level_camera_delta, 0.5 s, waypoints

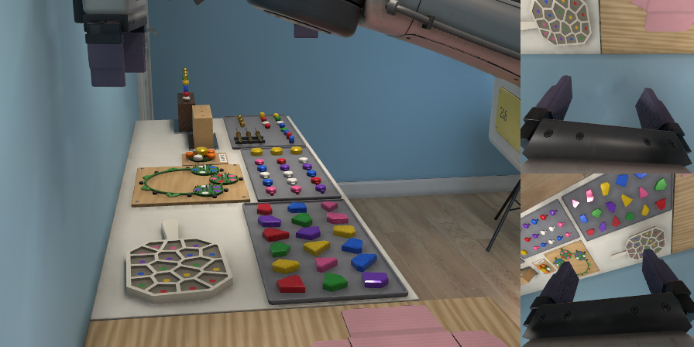R 78 117 1174, 0 100 0, -7 0 -100, 94. L -174 134 841, 0 100 0, -7 0 -100, 94. Base. Camera 1345, 0 31 95, 100 0 0

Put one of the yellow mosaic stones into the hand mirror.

R500500501500500500500 L500500501500500500500 B487568459
